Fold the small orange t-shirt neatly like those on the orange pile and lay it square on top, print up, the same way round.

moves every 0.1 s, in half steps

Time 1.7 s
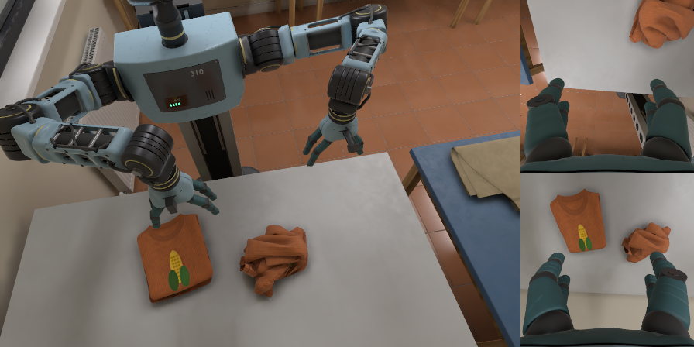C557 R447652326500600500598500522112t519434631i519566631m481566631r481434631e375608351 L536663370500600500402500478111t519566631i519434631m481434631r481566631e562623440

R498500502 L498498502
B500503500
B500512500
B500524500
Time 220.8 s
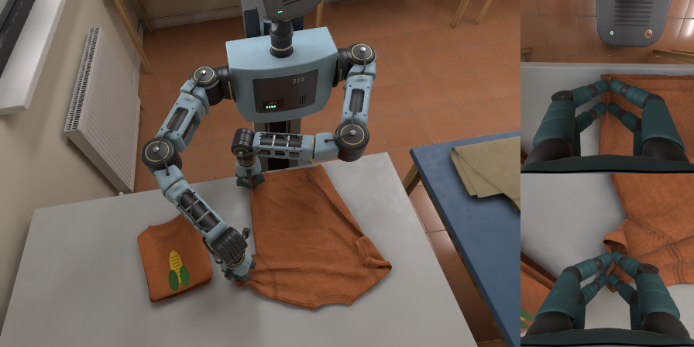C557 R469731313500600500593500464000t518500629i519511634m481508633r481494632e422667373 L476734392501600500599499515000t519510628i519495626m481492627r481508628e552674386

L508500503
Lt500480489r500469479
L508500503i500528481
L508500503
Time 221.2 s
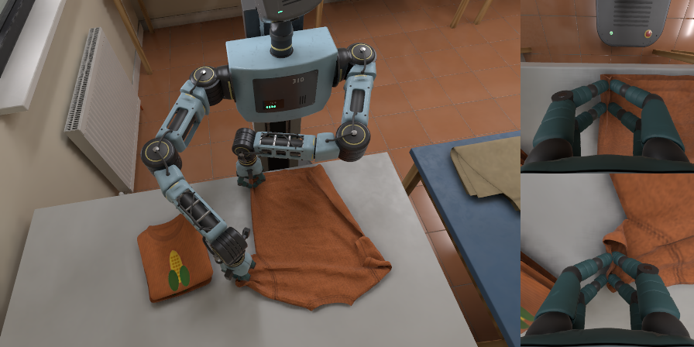C557 R469731313500600500593500464000t518500629i519511634m481508633r481494632e422667373 L477734392501600500599499515000t519510628i519494627m481492628r481508628e552674386

Lt500479489m500531479r500469478
L506500501
hold
hold
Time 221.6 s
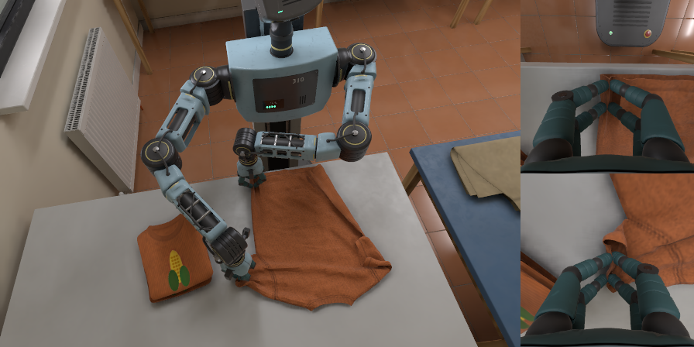C557 R469731313500600500593500464000t518500629i519511634m481508633r481494632e422667373 L477733392501600500599499515000t519510628i519494627m481492628r481508628e553674386

Lt500479488i500529480
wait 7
L502498502t500482490i500525483m500527482r500472481
L502496502t500496498i500508496m500510495r500490494
L502494502t500513502i500485503m500488502r500512502
L502492502t500519503i500477504m500479503r500521503
L500492502t500520502i500474504m500476503r500524503
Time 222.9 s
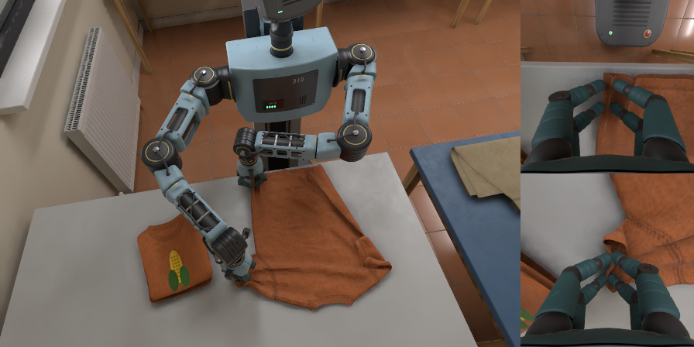C557 R469731313500600500593500464000t518500629i519511634m481508633r481494632e422667373 L477733392501600500599499515017t519519630i519485629m481485629r481515629e553674386

L500492502t500511501i500485502m500485502r500515502
L498492502t500503501m500494501r500506501
L498492502t500499500i500499500r500501500
L496492501t500499500
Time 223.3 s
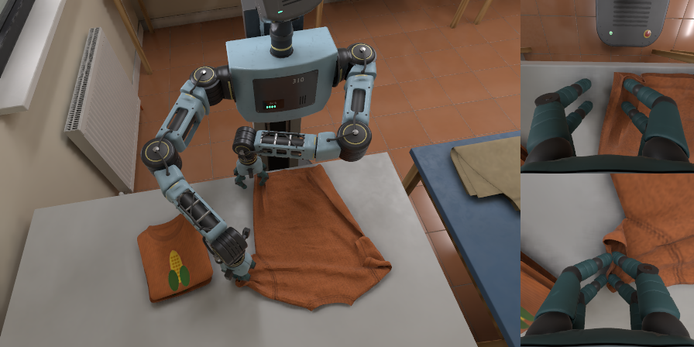C557 R469731313500600500593500464000t518500629i519511634m481508633r481494632e422667373 L477732392501600500599499515042t519529631i519471631m481470631r481529631e553674386

L494494501m500501500
L494494501
L496494501
L498496502
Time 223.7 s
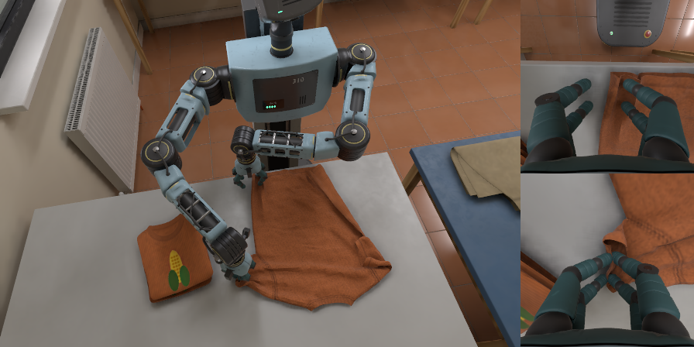C557 R469731313500600500593500464000t518500629i519511634m481508633r481494632e422667373 L476731392501600500599499515041t519529631i519471631m481471631r481529631e552673386

L498496502
hold
hold
hold
L502502502
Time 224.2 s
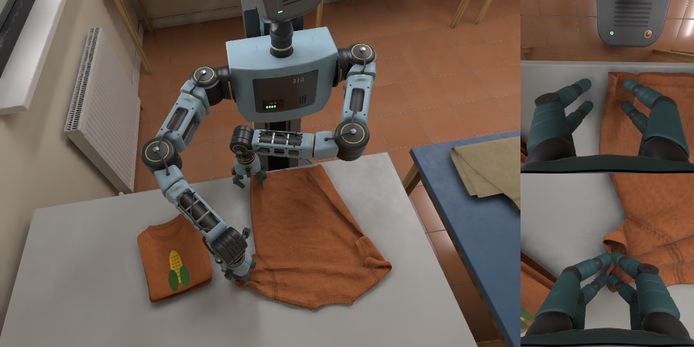C557 R469731313500600500593500464000t518500629i519511634m481508633r481494632e422667373 L475730391501600500599499515041t519529631i519471631m481471631r481529631e551673386

L502504502500498498500
L502508500501496496500
L502512500501494496500
L502514500501494494500
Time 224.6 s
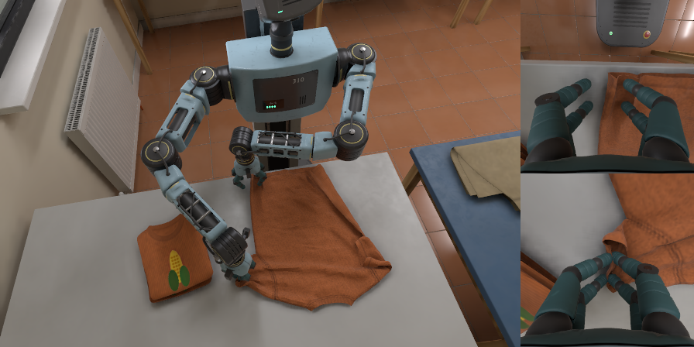C557 R469731313500600500593500464000t518500629i519511634m481508633r481494632e422667373 L475732391502600500599498517041t519529631i519471631m481471631r481529631e550673386

L502514502499494494500
L502512502499494496500
hold
L504508501500498498500
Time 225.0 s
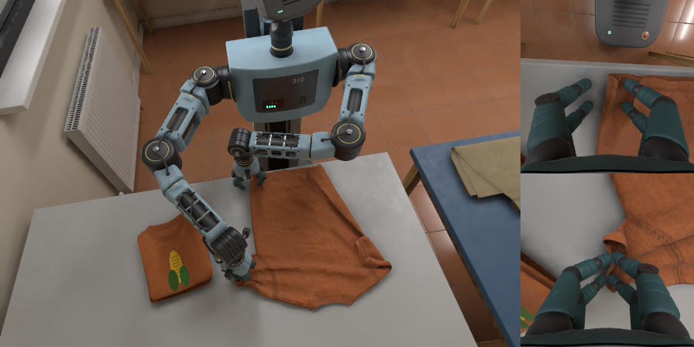C557 R469731313500600500593500464000t518500629i519511634m481508633r481494632e422667373 L475733391504600500598496520041t519529631i519471631m481471631r481529631e549674387

hold
hold
Li500499501
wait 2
L506508501t500495500i500504501m500504500r500495500
L508508501
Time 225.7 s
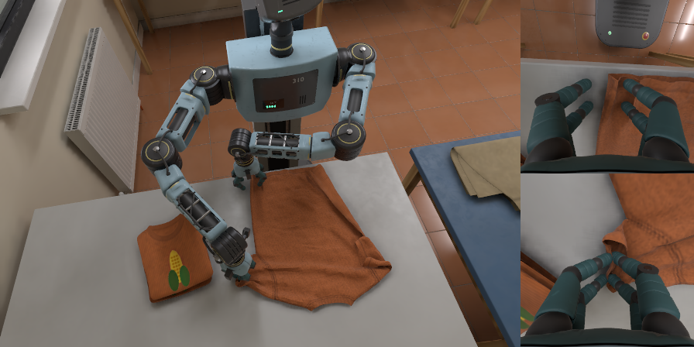C557 R469731313500600500593500464000t518500629i519511634m481508633r481494632e422667373 L475733391504600500598496520041t519529631i519471631m481471631r481529631e549674387

Lt500495500r500495500
L510508501t500495500i500505500m500504500r500495500
L512508502t500495500i500505500m500504500r500495500
L512508502t500495500i500501500m500504500r500495500
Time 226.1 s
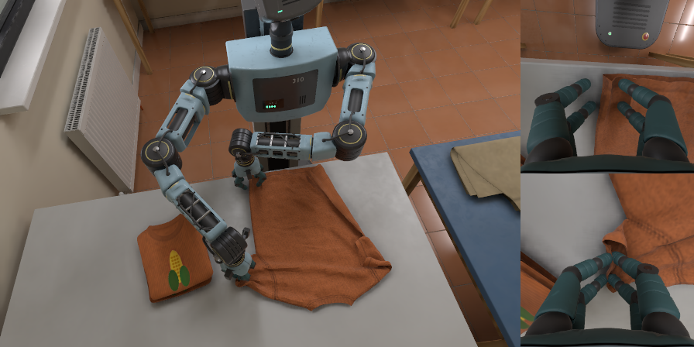C557 R469731313500600500593500464000t518500629i519511634m481508633r481494632e422667373 L476733392504600501598496520035t519522631i519470631m481476631r481522631e550674386

L512508502t500495500i500501500m500504500r500495500
L512508502t500495500i500501500m500504500r500495500
L512508502t500495500i500501500m500504500r500495500
L510506501t500495500i500501500m500504500r500495500
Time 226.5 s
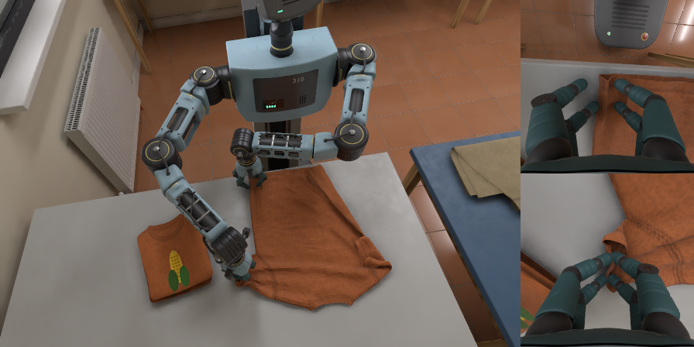C557 R469731313500600500593500464000t518500629i519511634m481508633r481494632e422667373 L477733392504600501598496520034t519516631i519465631m481481631r481517631e551674386

L510506501t500495500i500501500m500504500r500495500
L510506501t500495500i500500501m500504500r500495500
L510506501t500495500m500501500r500495500
L510506501t500495500i500501500m500498500r500495500
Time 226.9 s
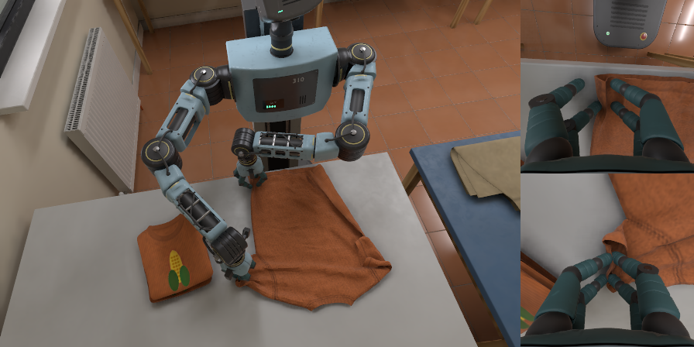C557 R469731313500600500593500464000t518500629i519511634m481508633r481494632e422667373 L478733392504600501598495520033t519511631i519462631m481484631r481513631e552674386

Lt500495500i500501500r500495500
L508508501t500495500i500501500r500495500
L508506503t500495500i500501500r500495500
Lt500495500i500501500r500495500
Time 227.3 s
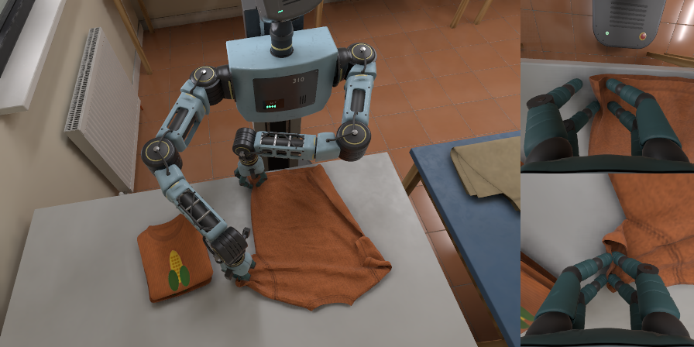C557 R469731313500600500593500464000t518500629i519511634m481508633r481494632e422667373 L479733392505600501598495520030t519505631i519459631m481482631r481507631e553674386

Lt500495500i500501500r500495500
Li500501500r500495500
Lt500496498i500508500m500507498r500493497
Lt500486492i500527496m500523490r500479487
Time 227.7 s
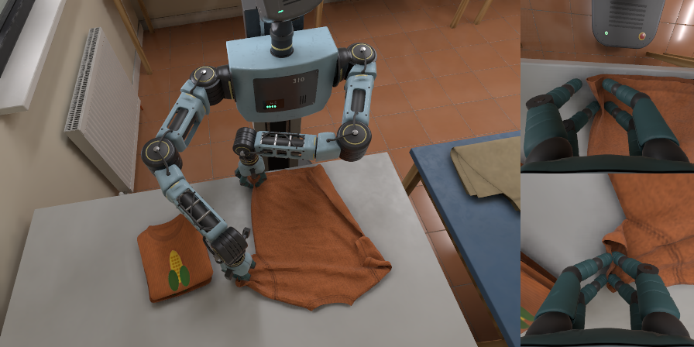C557 R469731313500600500593500464000t518500629i519511634m481508633r481494632e422667373 L480733392505600501598495520025t519500631i519459631m481483631r481502631e553674386

Lt500478485i500543488m500535480r500468475
Lt500479484i500545484m500538475r500465470
Lt500486489i500532486m500539474r500464469
L502504500r500464470
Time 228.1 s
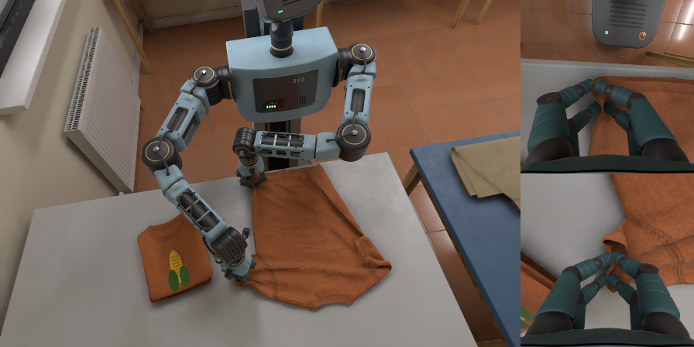C557 R469731313500600500593500464000t518500629i519511634m481508633r481494632e422667373 L479733392505600500598495520000t519490625i519476629m481485630r481501630e552674386

hold
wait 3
R502494502498498500500 L502502500
R502488502496496499500 L504500501499500504500
R504478503494490499500 L504494501499500506500
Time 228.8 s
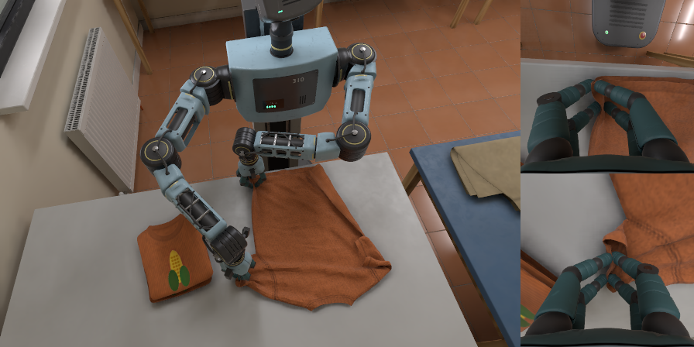C557 R469730313500600499594500465000t518500629i519511634m481508633r481494632e421667373 L479733392505600500598495520000t519490625i519477629m481485630r481501630e553674386

R507470505494486499500 L506490503499500510500
R515460506492484499500 L508484503498502512500e529492494
R521456507490482501500 L512480504498502516500
R529454508490480501500 L515478506498502516500
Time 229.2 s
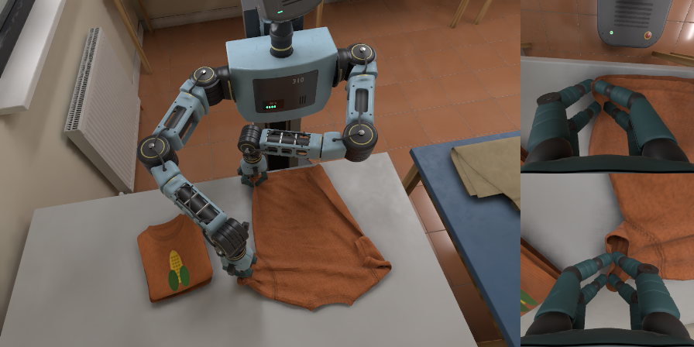C557 R471724314500600494597498474000t518500629i519511634m481508633r481494632e419664374 L480731392498600499598502519000t519490625i519477629m481485630r481501630e557673385

R537456509490478501500 L518478504498502516500
R545456510490478501500 L522480505498502516500
R551460511490478503500 L523482505498502516500
R557462512490478503500 L525484506498502516500
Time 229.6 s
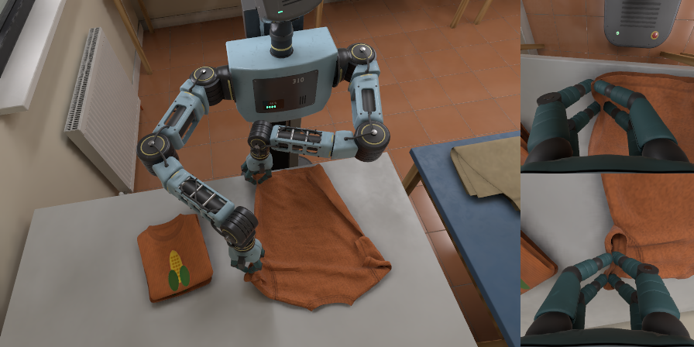C557 R477718315501599490599498485000t518500629i519511634m481508633r481494632e421662373 L483728393490599498598510518000t519490625i519477629m481485630r481501630e564673385

R563464513489478505500 L529484506498500516500
R569468514491478505500e536482487 L531486506498500516500
R573472514491478505500e542482486 L533488507498502516500
R577478515491478505500e549484485 L535490507498502516500
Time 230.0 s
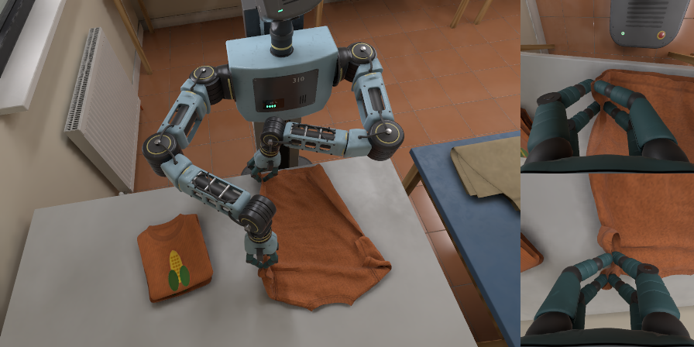C557 R488712316500599484600500498000t518500629i519512634m481508633r481494632e426659371 L488726393480598496596520518000t519490625i519477629m481484630r481501630e573673385

R581482515493478505500 L535492507498502516500
R583486516493478507500 L537492507498502516500
R585490516493478507500 L537494507498502514500m500540474
R585494516495476507500 L537498507498502514500
